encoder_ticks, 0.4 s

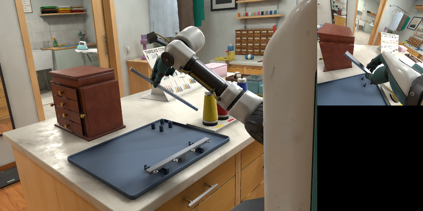R joints 35 41 97 17 -77 53, 595 -496 209, 46 7 -89, 63 -73 27, 3, tips 15 36 124, 24 54 126, 6 55 125, -10 43 56, -22 42 51. Torso joints 339. Base. Camera 36 280 416, 56 -78 -29, -82 -56 -7
2446,2520,3146,2243,1177,2655,3,15,36,124,24,54,126,6,55,125,-10,43,56,-22,42,51,339,0,0,2048

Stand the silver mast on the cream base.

2482,2561,3010,2242,1350,2808,0,20,76,101,18,32,115,4,36,113,-11,42,56,-21,42,51,339,0,0,2048
